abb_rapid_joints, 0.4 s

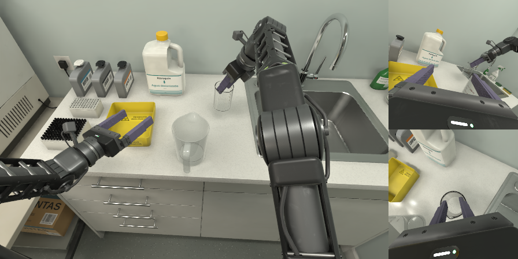R joints -35 54 -57 52 46 72 123, 712 -70 164, 32 34 -88, 73 -68 0, 35. L joints 8 -1 -21 142 109 58 34, 522 214 173, 86 -50 -7, -47 -85 24, 110. Torso joints 535. Camera 53 5 634, 68 4 -73, 5 -100 0
T_ROB_R: MoveAbsJ [-35.2,54.1,-57.4,52.1,46.2,72.4,122.6], vmax, fine, tool0;
T_ROB_R: g_MoveTo 35.0;
T_ROB_L: MoveAbsJ [7.6,-0.9,-21.2,142.3,108.7,58.3,33.6], vmax, fine, tool0;
T_ROB_L: g_MoveTo 110.0;
Set_torso [535.3];

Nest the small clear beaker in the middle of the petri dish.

T_ROB_R: MoveAbsJ [-37.1,45.7,-49.1,48.0,34.5,79.5,128.7], vmax, fine, tool0;
T_ROB_R: g_MoveTo 38.8;
